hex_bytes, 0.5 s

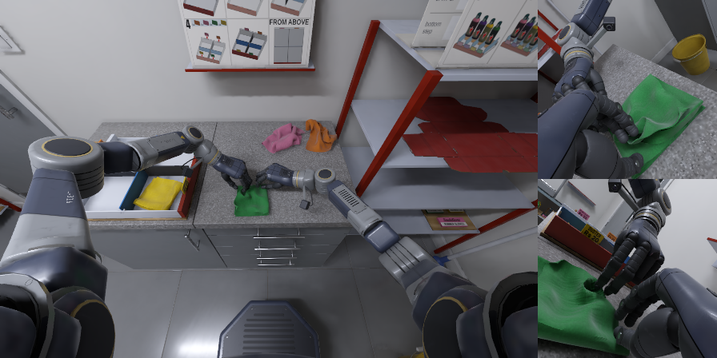R -27 605 441, -59 79 19, -75 -62 24, 5, tips 15 37 124, 24 57 126, 6 57 126, -10 40 66, -21 39 60. L -107 595 424, 17 98 -5, -95 18 24, 19, tips 15 -30 124, 24 -64 125, 6 -64 125, -10 -40 66, -22 -39 60. Base. Head 0 52. Camera 633, 0 79 61, 100 0 0

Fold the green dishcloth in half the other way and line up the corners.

7FA7D1838800800800F30800800800800800800800800800800800800800800800800800800800800800CC2800800800800800800800800800800800800800800800800800800800800
